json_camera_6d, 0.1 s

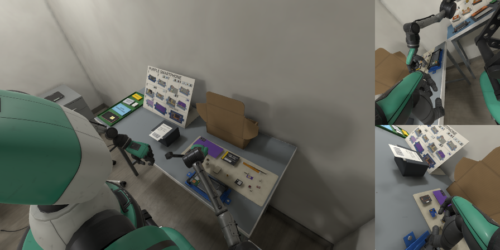R 44 171 857, 11 67 73, 15 -74 66, 17, tips 17 24 106, 17 70 108, 6 43 74, -10 40 66, -22 39 60. L -191 190 855, 27 73 63, -92 1 38, 8, tips 17 -31 106, 18 -63 107, 6 -44 74, -10 -40 66, -21 -39 60. Base. Camera 760, -14 -73 -67
{"right": {"position": [0.044, 0.171, 0.857], "rotation": [-0.983, -0.039, 0.178, 0.148, -0.740, 0.656], "gripper": 0.017, "thumb": [0.017, 0.024, 0.106], "index": [0.017, 0.070, 0.108], "middle": [0.006, 0.043, 0.074], "ring": [-0.010, 0.040, 0.066], "little": [-0.022, 0.039, 0.060]}, "left": {"position": [-0.191, 0.190, 0.855], "rotation": [-0.274, 0.682, -0.678, -0.924, 0.008, 0.381], "gripper": 0.008, "thumb": [0.017, -0.031, 0.106], "index": [0.018, -0.063, 0.107], "middle": [0.006, -0.044, 0.074], "ring": [-0.010, -0.040, 0.066], "little": [-0.021, -0.039, 0.060]}, "base": [0.000, 0.000, 0.000]}

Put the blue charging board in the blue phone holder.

{"right": {"position": [0.045, 0.163, 0.866], "rotation": [-0.945, -0.140, 0.294, 0.301, -0.719, 0.627], "gripper": 0.018, "thumb": [0.017, 0.024, 0.107], "index": [0.016, 0.071, 0.108], "middle": [0.006, 0.044, 0.074], "ring": [-0.010, 0.040, 0.066], "little": [-0.021, 0.039, 0.060]}, "left": {"position": [-0.191, 0.191, 0.855], "rotation": [-0.274, 0.682, -0.678, -0.924, 0.008, 0.382], "gripper": 0.008, "thumb": [0.017, -0.030, 0.106], "index": [0.017, -0.064, 0.108], "middle": [0.006, -0.044, 0.074], "ring": [-0.010, -0.040, 0.066], "little": [-0.021, -0.039, 0.059]}, "base": [0.000, 0.000, 0.001]}
